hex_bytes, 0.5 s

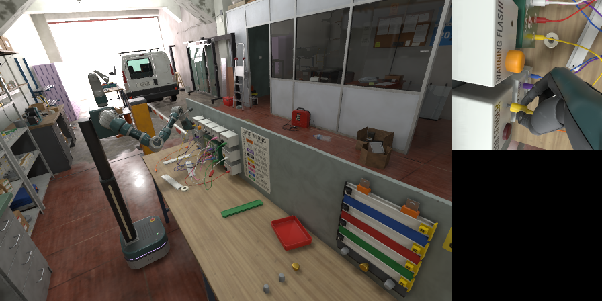R -345 597 1778, 21 45 87, 22 84 -49, 2, tips 15 35 124, 16 58 126, 7 45 63, -10 43 56, -22 42 51. Base. Camera 1763, -5 44 90, 99 11 0

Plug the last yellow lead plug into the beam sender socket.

8167F281B800800800FFD7F97B08277F384E82680180080C7F57FE7F9800800800800800800
